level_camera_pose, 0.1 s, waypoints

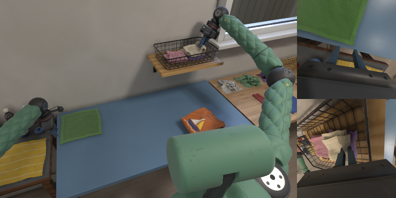R 333 536 1181, -43 90 -9, 86 44 25, 9. L -544 850 737, 9 99 4, 38 0 -93, 41. Base. Camera 1714, -1 64 77, 100 1 0
R583634545457590491586544525009 L364713434509599504538500407041 B500500500

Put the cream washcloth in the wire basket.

L364713434510599505539501408041
